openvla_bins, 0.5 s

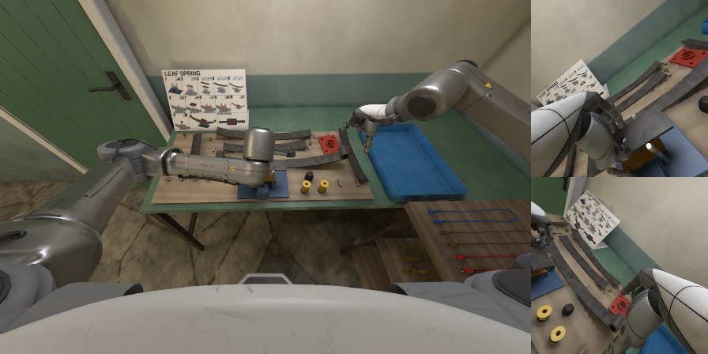R 298 -129 594, 1 57 82, -34 -77 54, 68, tips 9 -7 134, 16 107 136, 7 47 80, -10 43 72. L -9 -55 666, -1 56 83, 6 83 -56, 32, tips 15 -27 134, 25 -74 135, 7 -77 135, -12 -46 60. Base. Head 0 55. Camera 688, 0 -57 -82

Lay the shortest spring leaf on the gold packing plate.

128 128 128 128 128 128 167 128 128 128 128 128 128 128 128 128 128 128 128 128 149 159 128 128 128 43 128 128 128 128 128 128 128 128 128 128 128 128 128 128 128 128 128
